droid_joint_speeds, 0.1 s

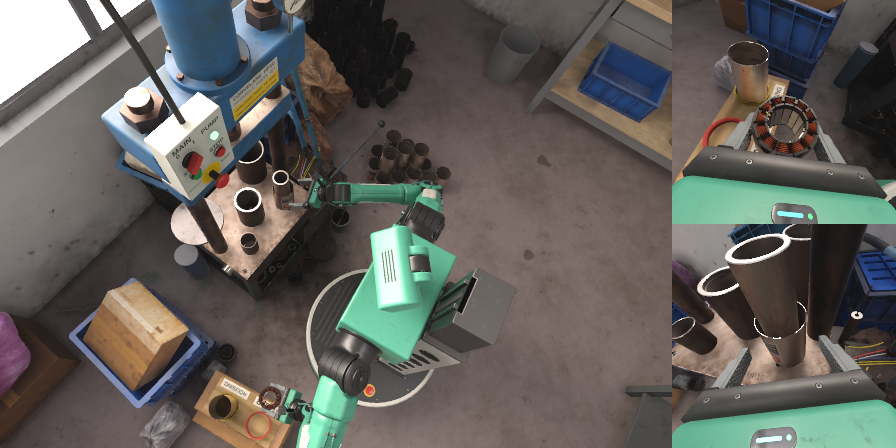R joints -1 44 -18 127 -164 53 31, 547 -271 566, 82 19 -54, 23 -97 1, 100. L joints -42 71 -41 120 -62 -59 -52, 240 424 380, 81 13 -57, 18 -98 2, 78. Torso joints 334. Base. Camera 134 360 2068, 13 -37 -92, -87 -49 7

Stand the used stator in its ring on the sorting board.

[0.18, -0.23, -0.08, -0.32, 0.00, -0.08, -0.20, 0.09, -0.06, 0.16, 0.04, -0.55, -0.31, 0.22, 0.75, 0.39, 0.004, 0.000, 0.000, 0.00]
